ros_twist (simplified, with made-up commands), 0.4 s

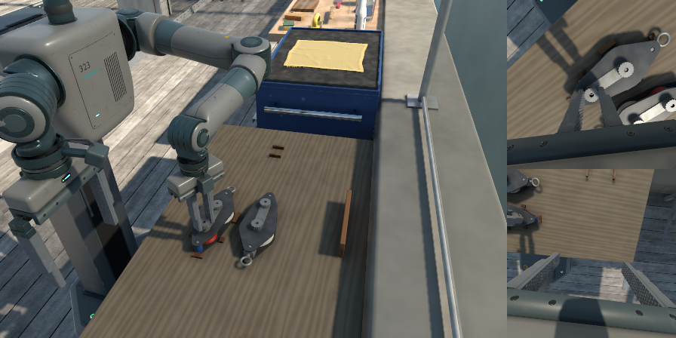R 409 -470 262, 0 0 -100, 0 -100 0, 128. L 467 -179 58, 0 0 -100, 46 89 0, 28. Base. Camera 834 -784 739, -28 75 -60, 95 32 -4

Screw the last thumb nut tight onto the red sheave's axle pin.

right_twist: {linear: {x: 0.000, y: 0.000, z: 0.000}, angular: {x: 0.00, y: 0.00, z: 0.00}}
right_gripper: {position: 0.128}
left_twist: {linear: {x: 0.001, y: -0.001, z: -0.010}, angular: {x: -0.01, y: 0.01, z: -0.68}}
left_gripper: {position: 0.018}
cmd_vel: {linear: {x: 0.000, y: 0.000}, angular: {z: 0.000}}
